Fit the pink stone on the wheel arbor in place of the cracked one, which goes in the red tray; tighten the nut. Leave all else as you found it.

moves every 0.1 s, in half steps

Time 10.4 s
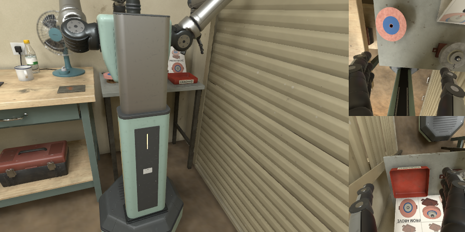C527 R534558603500600501407500463126t500425645i523574647m500574647r477574647e569469537 L417556592500600500593500536127t500576645i523426647m500426647r477426647e370470533

R499498496 L499498496
R499494496 L499494496
R499482498e500484504 L499484496e503486503
R499468498e500468504 L499470496e501470504
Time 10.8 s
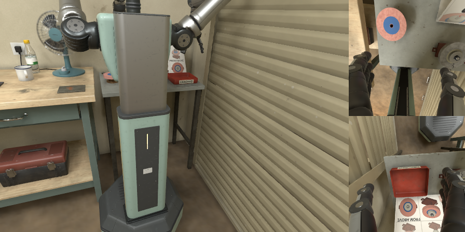C527 R534556603500600501407500463126t500425645i523574647m500574647r477574647e569467537 L417553592500600500593500536127t500576645i523426647m500426647r477426647e370469533

R499456496e500458504 L499456496e501460504
R499448496e496454501 L499448496e504456500
R499446496e496454501 L499448498e504454500
R499450496e497456503 L499452496e504456500
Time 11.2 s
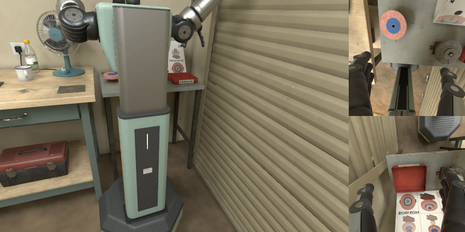C527 R534547603500600501407500463126t500425645i523574647m500574647r477574647e569458537 L417544592500600500593500536127t500576645i523426647m500426647r477426647e371459533

R499456496e497458503 L499456496e503460501
R499460498e498460505 L499460498e501462504
R499458498e500460504 L499460498e501462504
R499458496e500460504 L499460496e501460502
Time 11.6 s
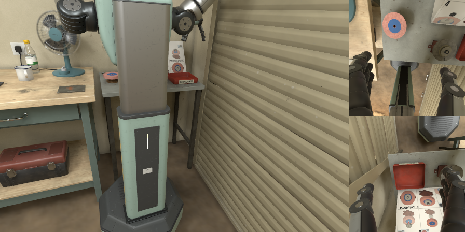C527 R534536603500600501407500463126t500425645i523574647m500574647r477574647e569449537 L417534592500600500593500536127t500576645i523426647m500426647r477426647e371450533

R499456496e499458503 L499458496e503460501
R499458496e498460505 L499458496e503462503
R499466496e500464506 L499466496e500466504
R499480496e501474508 L499480496e499476507
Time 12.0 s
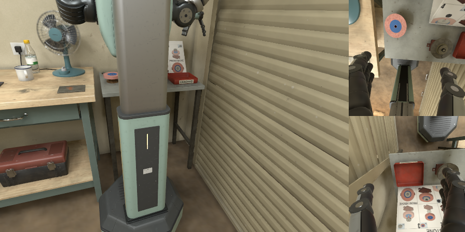C527 R534528603500600501407500463126t500425645i523574647m500574647r477574647e569440537 L417526592500600500593500536127t500576645i523426647m500426647r477426647e370442533

hold
hold
hold
hold
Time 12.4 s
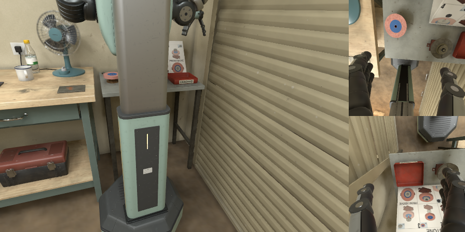C527 R534529603500600501407500463126t500425645i523574647m500574647r477574647e569439537 L417526592500600500593500536127t500576645i523426647m500426647r477426647e370441533

hold
R486498493500492500500 L497498499500492500500t500496500i500504500m500504500r500504500e508494499
R470498490500484500500 L496500501500482500500t500493500i500507500m500507500r500507500e511490496
R451498485500472500500 L496502501500470500500t500490500i500509500m500509500r500509500
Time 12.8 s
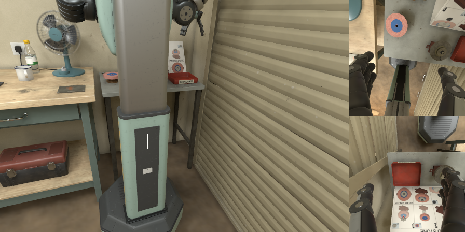C527 R530529602500600500411500455126t500425645i523574647m500574647r477574647e569438538 L417526593500600500589500545121t500570645i523432647m500432647r477432647e371439532

R434498481500462500500 L494502502500458500500t500490500i500510500m500510500r500510500
R415498476500452500500e488502535 L491502506502444499500t500491500i500510500m500510500r500510500e499510509
R403498474500446500500e482500542 L490504508502432499500t500492500i500510500m500510500r500510500e506502504
R403498472501444502500e475496545 L489506511500422500500t500494500i500511500m500511500r500511500e506506510
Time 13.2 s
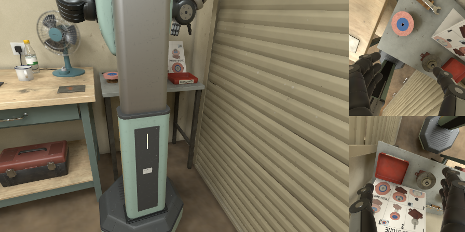C527 R512529597501600501433501426126t500425645i523574647m500574647r477574647e565437544 L415527595500600500561500580098t500560646i523444647m500444647r477444647e371441533

R402498471499442503500e470496549 L489506511501414502500t500494500i500511500m500511500r500511500e507508512
R400498471499442503500e465500557 L489506511501410502500t500493500i500511500m500511500r500511500e506508510
R400498471499442503500e457500560 L490504513500408500500t500492499i500511500m500511500r500511500e504510511
R402498471499442503500e448496558 L490506513500406500500t500491499i500511500m500511500r500511500e506508510
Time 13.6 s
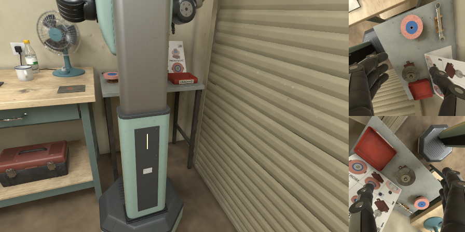C527 R491528591500600501472501404126t500425645i523574647m500574647r477574647e557436555 L413529598500600499496501600077t500552645i523458647m500458647r477458647e372442535

R403498472498444501500e444500559 L487508512501406502500t500491500i500511500m500511500r500511500e506508510
R415498476501450502500e448506558 L487506512501408502500t500490500i500512500m500512500r500512500e506506509
R425498479499456503500e454512553 L489504511502408499500t500490500i500512500m500512500r500512500e503512512
R438498480499464503500e458510545 L492504512502408499500t500490500i500512500m500512500r500512500e504510509
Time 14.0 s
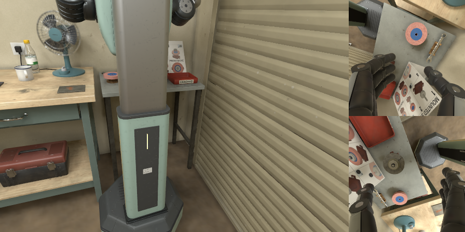C527 R473528587500600500508500400126t500425645i523574647m500574647r477574647e545436567 L411531602500600500432500573053t500542645i523472647m500472647r477472647e372444537

R453498485499472503500e462504528 L489506511500408500500t500490500i500506500m500506500r500506500e504512511
R467498487501480502500e471500518 L489504511500408500500t500489500i500504500m500504500r500504500e508508510
R477500490500488500500e481504516 L489506511501406502500t500489500e504512511
R489498494500494500500 L489506511501406502500t500495500e508508510
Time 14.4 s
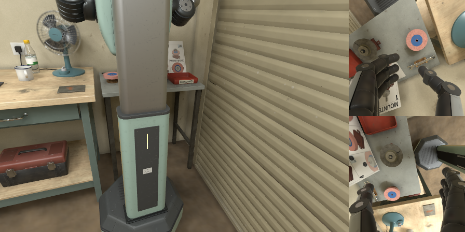C527 R466528585500600500521500402126t500425645i523574647m500574647r477574647e539437572 L409532605499600499401500512036t500530645i523477647m500477647r477477647e373446539

R497498497 L490508513500406500500t500493498i500505499m500505499r500505499e504512511
L488504513502406499500t500498500i500501500m500501500r500501500e504510509
L489506511502410499500t500495500e500514511
L489506511501408502500t500495499i500501499m500501499r500501499e506510510
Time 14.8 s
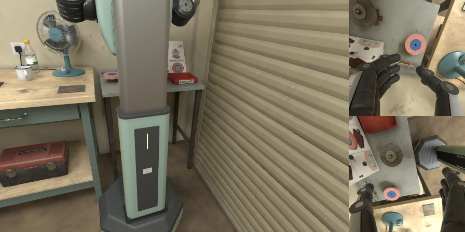C527 R467528585500600500521500402126t500425645i523574647m500574647r477574647e539437572 L407534608500600499416500445030t500526645i523479647m500479647r477479647e374448541

L487506512500408500500t500488496i500505498m500505498r500505498e505514513
L489506511502412499500t500499500i500499500m500499500r500499500e504512511
L489506511502416499500i500497501m500497501r500497501e504512509
L490504508500424500500e504514511
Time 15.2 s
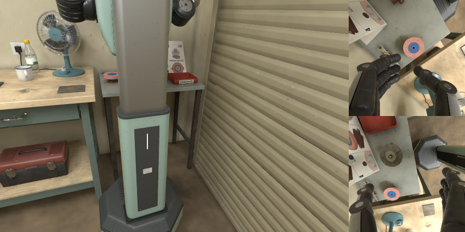C527 R466528585500600500521500402126t500425645i523574647m500574647r477574647e539437572 L405535611501600499460500408025t500522644i523480646m500480646r477480646e374450542

L491504506500434500500t500502501e506508509
L493502505501444502500e505508507
L493500505501452502500e503512507
L494502502502460499500e499514509
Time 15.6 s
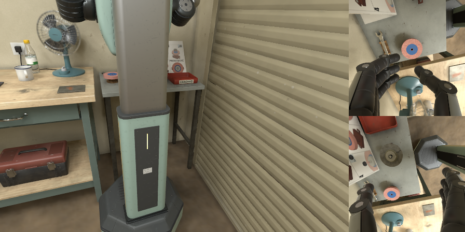C527 R467528585500600500521500402126t500425645i523574647m500574647r477574647e539437572 L403536613500600499503499400028t500524645i523478647m500478647r477478647e375451544

L496502501502470499500
L496500500500478500500
L497500499500486500500
hold
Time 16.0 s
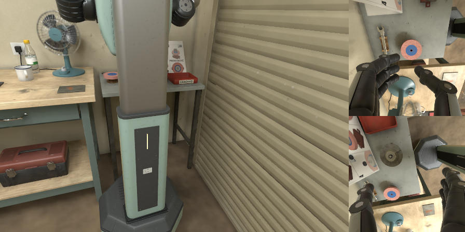C527 R466528585500600500521500402126t500425645i523574647m500574647r477574647e539437572 L403537614501600500522500402028t500524645i523478647m500478647r477478647e374453545

hold
L499498496500500500500
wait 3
R498498494 L498498494
R498496494 L497496493
hold
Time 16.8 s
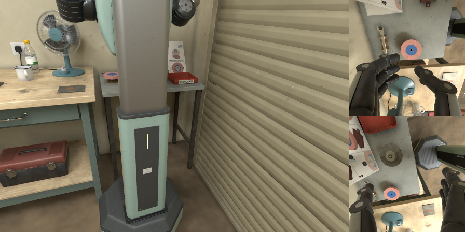C527 R466528585500600500521500402126t500425645i523574647m500574647r477574647e539437572 L403537614501600500522499402028t500524645i523478647m500478647r477478647e374453544

hold
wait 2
L499500496
L496500495500498500500 B500500498
L493498492 B500500496
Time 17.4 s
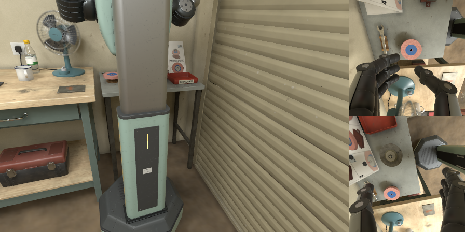C527 R467528585500600500521500402126t500425645i523574647m500574647r477574647e539437571 L402537614501600499522499403028t500524645i523478647m500478647r477478647e373453545

L490498491 B500500495
L486498493500498500500 B500500494
L484498491500496500500 B499500493
L481498490500496500500 B499500491
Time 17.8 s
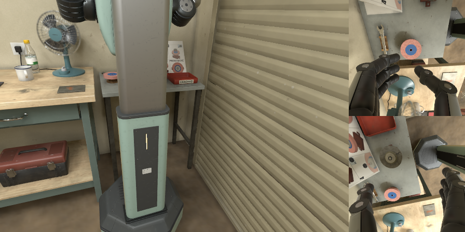C527 R469528584500600500519500402126t500425645i523574647m500574647r477574647e541437570 L402537614501600499522499403028t500524645i523478647m500478647r477478647e372453545

L480498489502496499500 B499500490
L478498487502496499500 B500500488
L476500488500494500500 B500500487
L473500487500494500500 B499500486
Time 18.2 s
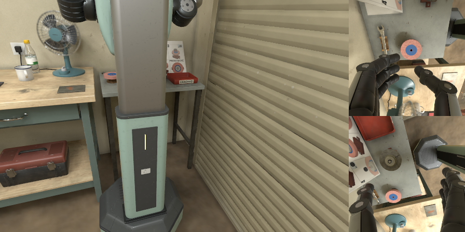C527 R473528584500600500515500401126t500425645i523574647m500574647r477574647e544437567 L402537614501600500522500403028t500524645i523478647m500478647r477478647e370453546

L471500486500494500500 B499500485
L470496484500494500500 B499499484
L467498483500494500500e482492488 B499499483
L465498484500494500500e480494487 B499500482
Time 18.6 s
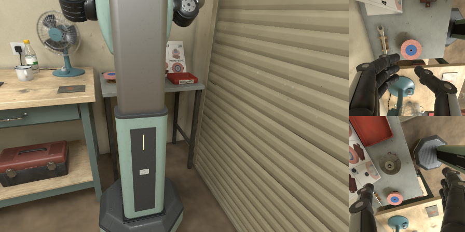C527 R478528583500600500510500401126t500425645i523574647m500574647r477574647e548437562 L402536614501600500522500402028t500524645i523478647m500478647r477478647e368452547

L465498482500492500500 B499500481
L460500482500492500500 B499500480
L458500480500492500500 B499500479
L460498482500492500500 B499500479
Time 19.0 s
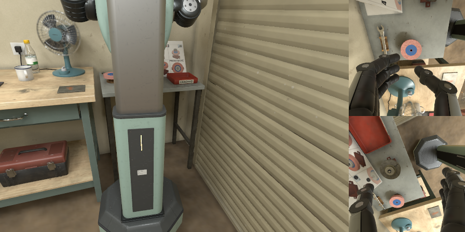C527 R485528581500600500504500400126t500425645i523574647m500574647r477574647e553437556 L402537614501600500522500402028t500524645i523478647m500478647r477478647e365452549

L458498480500490500500 B499500478
L458498480500490500500 B499500478
L457498479500492500500 B499500477
L455500479500492500500 B499500476
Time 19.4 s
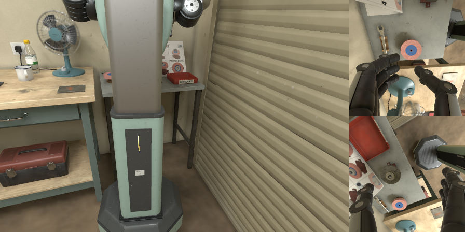C527 R492528579500600500497500400126t500425645i523574647m500574647r477574647e559437549 L402536614501600500522500402028t500524645i523478647m500478647r477478647e362453551

L455500479498490501500e474498483 B498500476
L454498477498490501500 B498499476
L454498477501490502500 B499499476
L454498477501490502500 B499500475
